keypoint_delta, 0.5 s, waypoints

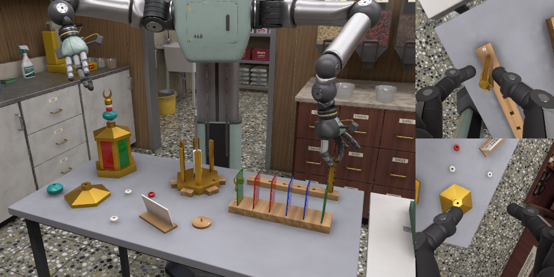R -382 246 1138, 32 90 -29, 13 -35 -93, 53, tips 0 -36 145, 23 103 129, 0 35 147, -23 103 129. L 408 508 1105, 20 97 -12, -78 8 -62, 19, tips 0 18 145, 23 -103 129, 0 -18 147, -23 -103 129. Base. Camera 1489, -1 36 93, 100 2 0

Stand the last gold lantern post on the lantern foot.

R500500501499501503501498495t500500500i500500500m500500500r500500500 L500500500515498511485502488t500491500i500499500m500509500r500500500 B500500500
